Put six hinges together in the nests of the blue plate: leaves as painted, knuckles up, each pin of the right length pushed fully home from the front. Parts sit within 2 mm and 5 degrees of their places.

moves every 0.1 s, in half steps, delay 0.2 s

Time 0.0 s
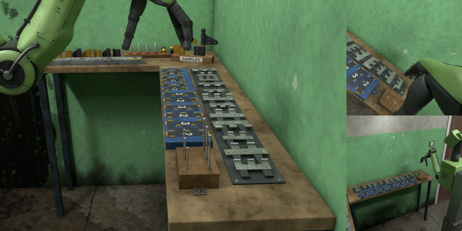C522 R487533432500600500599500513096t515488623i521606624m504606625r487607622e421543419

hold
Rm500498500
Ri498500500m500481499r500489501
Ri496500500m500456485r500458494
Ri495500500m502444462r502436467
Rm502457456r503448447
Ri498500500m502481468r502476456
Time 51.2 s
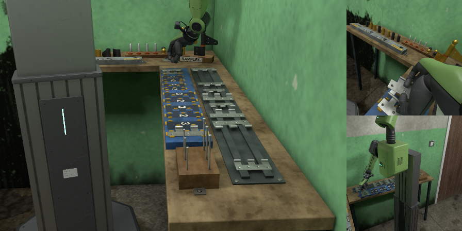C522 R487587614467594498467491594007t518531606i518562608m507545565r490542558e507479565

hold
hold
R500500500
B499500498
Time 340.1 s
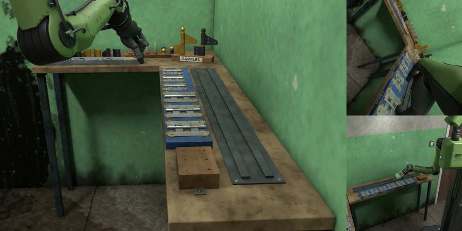C522 R472563524550587502496500600038t515511613i515583614m506544574r490540566e434531429

done
